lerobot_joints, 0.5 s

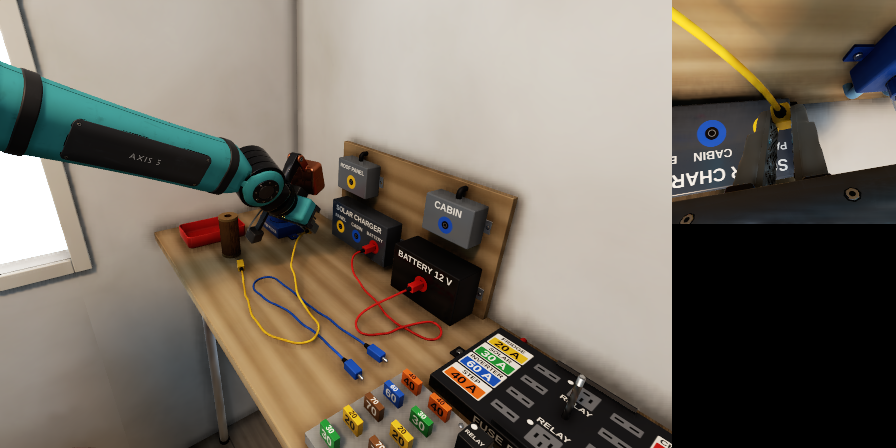R joints -30 -7 122 22 22 -29, 603 348 72, 54 47 -70, -66 75 0, 13. Camera 441 -390 436, 26 86 -43, 96 -27 3
{"j1.pos": -29.9, "j2.pos": -7.5, "j3.pos": 121.9, "j4.pos": 22.1, "j5.pos": 22.0, "j6.pos": -28.8, "grip.pos": 12}

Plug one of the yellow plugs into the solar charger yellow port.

{"j1.pos": -35.1, "j2.pos": -3.1, "j3.pos": 119.1, "j4.pos": -27.6, "j5.pos": 20.7, "j6.pos": 35.3, "grip.pos": 0}
